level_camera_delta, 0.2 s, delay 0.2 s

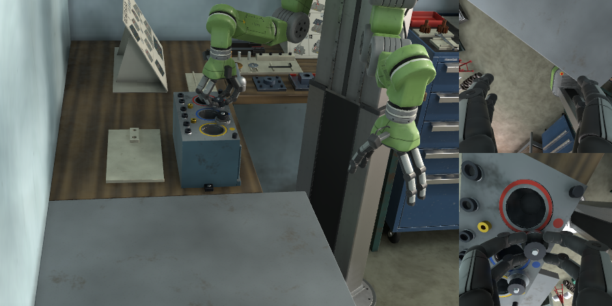R 18 858 1727, 0 100 0, 85 0 53, 21, tips 18 -19 130, 18 19 130, -18 19 131, -18 -19 131. L 369 726 1147, 0 100 0, -68 0 74, 126, tips 18 74 147, 18 -74 147, -18 -74 147, -18 74 147. Base. Camera 1017, 3 51 86, 100 -6 0

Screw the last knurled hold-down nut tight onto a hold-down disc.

R500501499500396500500t500500500i500501500m500500500r500500500 L500500500500500500500 B500500500
